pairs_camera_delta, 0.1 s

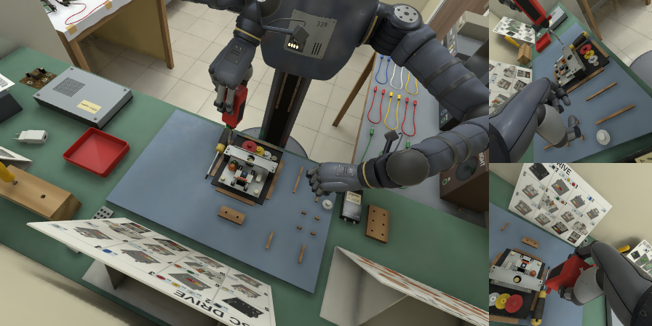R -27 -144 624, -10 52 85, -54 69 -49, 37, tips 16 20 124, 24 72 125, 7 72 125, -10 43 56, -22 42 51. L 205 66 696, -10 53 84, 94 34 -10, 10, tips 18 -29 107, 18 -65 108, 6 -44 74, -10 -40 66, -21 -39 60. Camera 708, 10 -53 -84

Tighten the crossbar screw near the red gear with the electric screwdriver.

R: position x=+0 y=+0 z=-1 grip=-15 thumb thumb_x=+1 thumb_y=+16 thumb_z=-3 index index_x=-1 index_y=-7 index_z=-1 middle middle_x=+0 middle_y=-8 middle_z=-2 ring ring_x=+0 ring_y=+0 ring_z=+0 little little_x=+0 little_y=+0 little_z=+0 | L: position x=+0 y=+0 z=+0 grip=+1 thumb thumb_x=+0 thumb_y=+1 thumb_z=+0 index index_x=+0 index_y=+0 index_z=+0 middle middle_x=+0 middle_y=+0 middle_z=-1 ring ring_x=+0 ring_y=-1 ring_z=-1 little little_x=+0 little_y=+0 little_z=+0
